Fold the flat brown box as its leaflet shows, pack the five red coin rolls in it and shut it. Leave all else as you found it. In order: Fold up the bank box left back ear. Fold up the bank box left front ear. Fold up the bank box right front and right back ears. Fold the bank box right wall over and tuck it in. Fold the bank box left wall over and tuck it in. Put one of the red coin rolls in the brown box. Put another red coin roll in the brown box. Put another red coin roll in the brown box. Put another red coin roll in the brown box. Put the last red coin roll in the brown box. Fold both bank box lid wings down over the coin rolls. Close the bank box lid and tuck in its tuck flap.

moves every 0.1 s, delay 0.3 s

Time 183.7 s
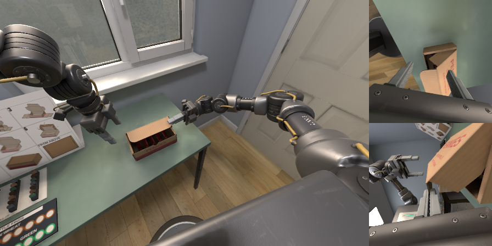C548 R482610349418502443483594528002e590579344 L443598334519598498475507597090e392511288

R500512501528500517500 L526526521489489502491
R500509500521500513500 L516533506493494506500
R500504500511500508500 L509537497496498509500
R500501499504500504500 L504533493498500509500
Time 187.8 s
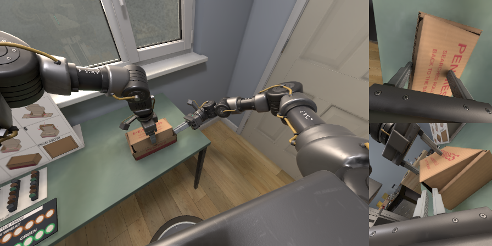C548 R487627352417520448467557575011e588574346 L460627346494599511449488585077e422528306

hold
L499502500
hold
L499502500497500499500
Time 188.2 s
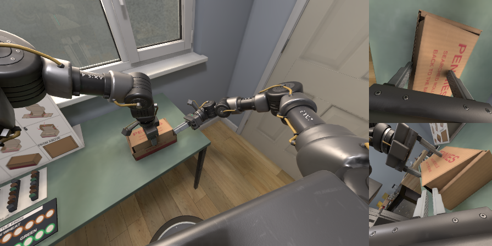C548 R487627352417520448467557575011e588574346 L460628345491598516450482585077e422528306

L500501499493500497500
L501502497488500493511
L502503495483500490500
L503504494482500489515
L502505495484500491500
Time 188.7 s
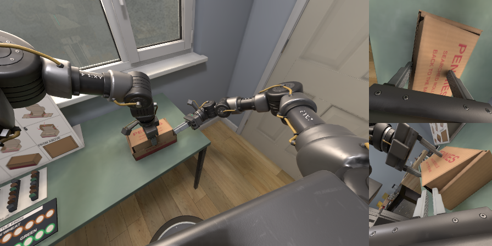C548 R487627352417520448467557575011e588574346 L460628345493599511450487585077e421529306

L501506499488500493500
L500507499491500496500
L500506499495500497500
hold
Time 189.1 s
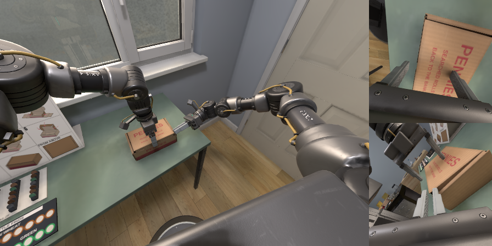C548 R487627352417520448467557575011e589574346 L461629343506599490450512586092e420533307

hold
R501502500 L500502499
R502498501 L500496499
R505491502 L499487499
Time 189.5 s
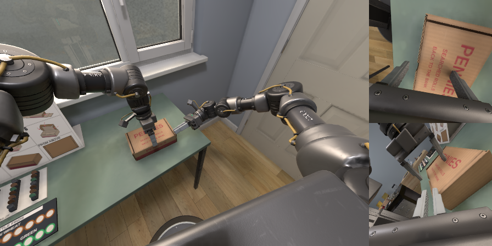C548 R487627352417520448467557575011e588574346 L461629344508599486450516585092e421534308

R508484504500500499514 L497478498499500499493
R514479507 L489473493503502498500e478476489
R518478509500500500529 L480472486507504497481
R523479512 L468474479511505495500
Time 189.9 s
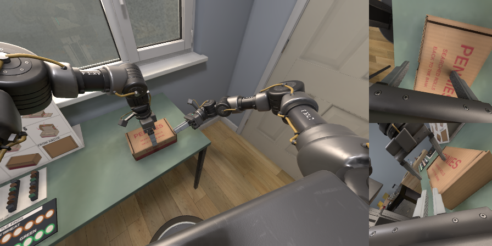C548 R489625352417521448468558575012e591571345 L461626343509598485450518585092e420531306

R526479514500499500523 L462475474514506493483
R528481515 L460477473515507493500
R526483514500500500505 L464479475515507494500e438486456
R520487510 L474485481511505496500
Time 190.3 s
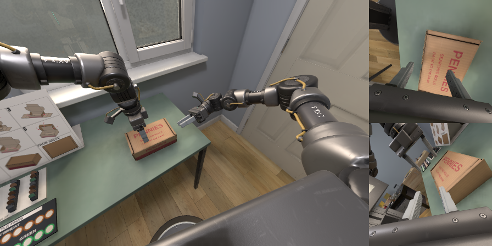C548 R496616356417521448468558575048e597565344 L452615337513599495456510589066e398521296

R514491507 L483491488506503497500
R507496504 L492496495502502499500
hold
L500500500500500500500
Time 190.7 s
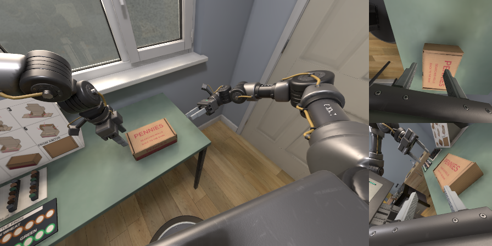C548 R506610361417521448468558575060e602561343 L439608328521597513463496593060e379518282

hold
hold
hold
hold
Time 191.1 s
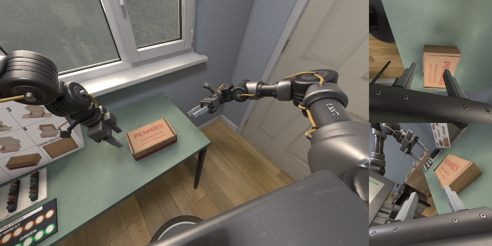C548 R507609362417521448468558575060e602561342 L438607327522597513464495593060e378518280

hold
hold
hold
hold
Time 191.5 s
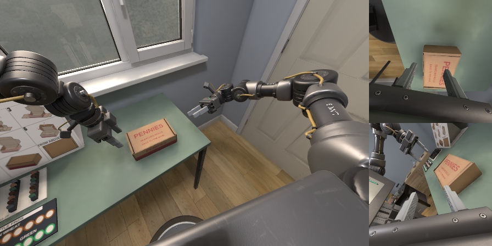C548 R507609362417521448468558575060e602561343 L438607327522597513464495593060e378518280

hold
hold
hold
R500500500
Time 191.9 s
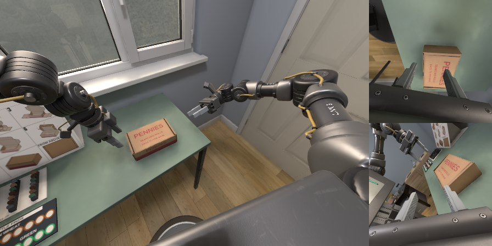C548 R507609362417521448468558575060e602561343 L438607327522597513464495593060e378518280

done
